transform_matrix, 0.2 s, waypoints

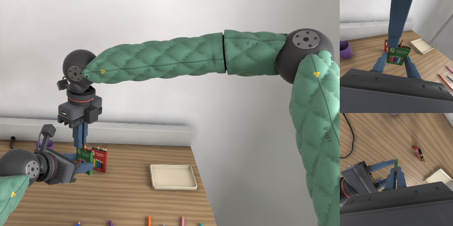R 836 -398 140, 0 0 -100, 10 -100 0, 5. L 819 -387 92, 9 -92 -39, -100 -9 0, 48. Camera 180 185 697, 49 -74 -46, -79 -60 13
right matrix: 0.995 0.098 -0.002 0.836 0.098 -0.995 0.003 -0.398 -0.002 -0.003 -1.000 0.140; gripper: 0.005
left matrix: 0.035 -0.996 0.086 0.819 -0.390 -0.093 -0.916 -0.387 0.920 -0.001 -0.391 0.092; gripper: 0.048

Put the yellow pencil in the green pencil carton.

right matrix: 0.995 0.100 -0.002 0.836 0.100 -0.995 0.003 -0.398 -0.002 -0.003 -1.000 0.141; gripper: 0.032
left gripper: 0.045
